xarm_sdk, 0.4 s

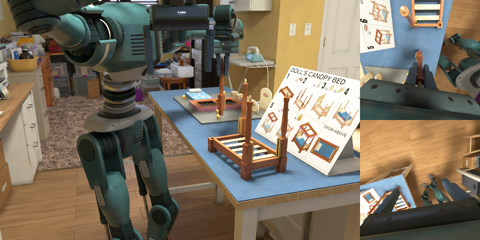R 456 -346 361, 0 0 -100, -72 -70 0, 110. L 304 205 257, 0 1 -100, -77 -63 -1, 16. Base. Camera 811 -925 462, -50 81 -30, 85 52 -1
right.set_servo_cartesian([455.7, -346.2, 361.4, -180.0, 0.0, -45.9])
right.set_gripper_position(850)
left.set_servo_cartesian([303.5, 204.6, 257.5, -179.7, 0.2, -50.8])
left.set_gripper_position(124)
base.move(0.0, 0.0, 0.0)

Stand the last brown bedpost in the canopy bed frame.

right.set_servo_cartesian([455.6, -346.5, 360.6, -180.0, 0.0, -45.9])
left.set_servo_cartesian([330.5, 103.4, 249.1, -179.6, 0.1, -62.3])
left.set_gripper_position(0)
